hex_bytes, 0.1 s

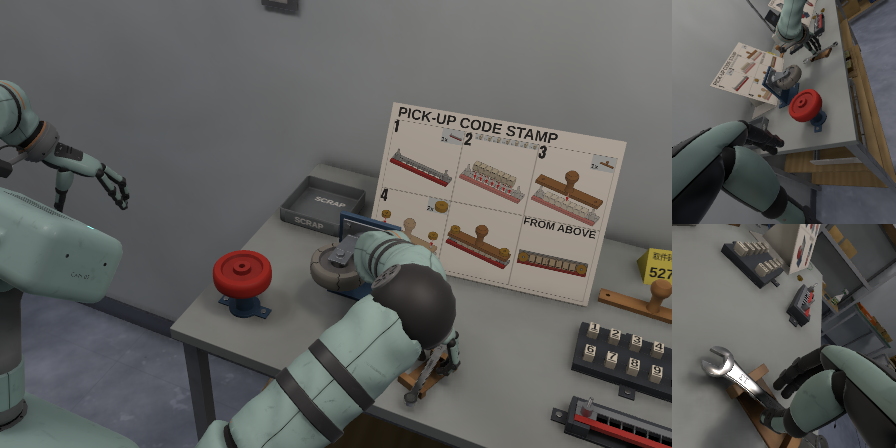R 178 802 714, 0 100 0, 83 0 -55, 23, tips 13 22 105, 18 57 105, 4 57 105. L -372 626 864, 0 100 -1, -96 0 -27, 81, tips 13 10 103, 18 -89 104, 3 -90 105. Base. Camera 1682, 2 60 80, 100 -3 0

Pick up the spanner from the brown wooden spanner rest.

8008008177D57FE7D5B6C800800800800800800800800800800800800800800800000800800800800800800800800800800800800
